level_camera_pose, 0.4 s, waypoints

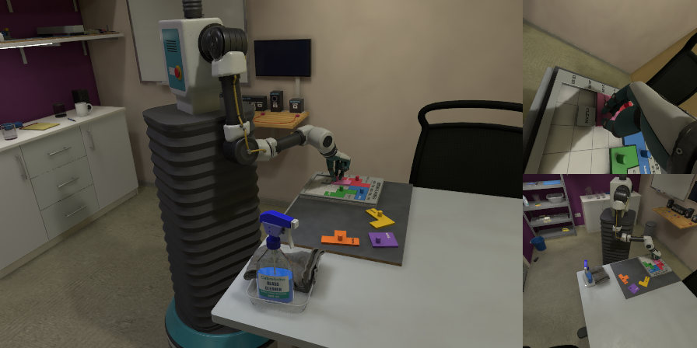R 270 614 1405, 5 100 0, 72 -4 70, 6, tips 15 34 124, 24 54 125, 6 57 125, -10 43 56, -22 42 51. Base. Camera 664, -2 38 92, 100 5 0
R568654601505600500572496570006t500500500i500500500m500500500r500500500l500500500 B500500500

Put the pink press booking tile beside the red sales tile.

R568655601505600500572496570000t501509498i499495498m500495498
